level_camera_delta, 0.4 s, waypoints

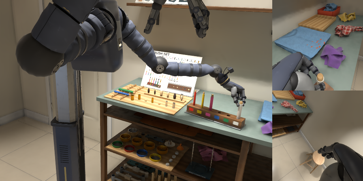R 88 62 598, 0 100 0, 100 0 -9, 96, tips 15 -12 123, 21 106 124, 4 106 125, -13 107 122, -28 104 102. L 578 512 1294, 16 85 -51, -95 -1 -32, 6, tips 15 -32 124, 15 -62 125, 7 -44 65, -10 -42 58, -22 -41 52. Base. Camera 643, 1 33 94, 100 -3 0

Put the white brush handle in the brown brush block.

R500500500 L500500500500500500506t500505500i500495500m500500501r500500500l500500500 B500500500
